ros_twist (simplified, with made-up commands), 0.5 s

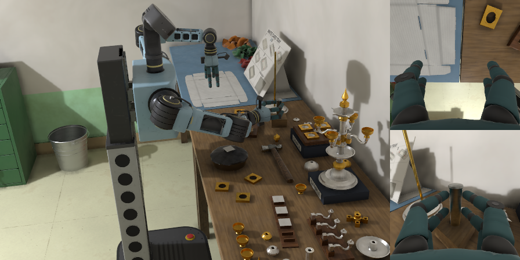R 586 205 87, 87 50 0, 50 -87 0, 23, tips 18 -18 131, 19 21 131, -19 20 131, -19 -20 131. L 331 479 145, 0 0 -100, 0 -100 0, 112, tips 19 66 131, 19 -66 131, -19 -66 131, -19 66 131. Base. Camera 30 -1684 967, 8 89 -45, 99 -12 -6

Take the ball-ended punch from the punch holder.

right_twist: {linear: {x: 0.000, y: 0.000, z: 0.000}, angular: {x: 0.00, y: 0.00, z: 0.00}}
right_gripper: {position: 0.000}
right_thumb: {thumb_x: 0.000, thumb_y: 0.027, thumb_z: -0.011}
right_index: {index_x: 0.000, index_y: -0.036, index_z: -0.015}
right_middle: {middle_x: 0.000, middle_y: -0.039, middle_z: -0.017}
right_ring: {ring_x: 0.000, ring_y: 0.038, ring_z: -0.016}
left_twist: {linear: {x: 0.000, y: 0.000, z: 0.000}, angular: {x: 0.00, y: 0.00, z: 0.00}}
left_gripper: {position: 0.112}
left_thumb: {thumb_x: 0.000, thumb_y: 0.000, thumb_z: 0.000}
left_index: {index_x: 0.000, index_y: 0.000, index_z: 0.000}
left_middle: {middle_x: 0.000, middle_y: 0.000, middle_z: 0.000}
left_ring: {ring_x: 0.000, ring_y: 0.000, ring_z: 0.000}
cmd_vel: {linear: {x: 0.000, y: 0.000}, angular: {z: 0.000}}
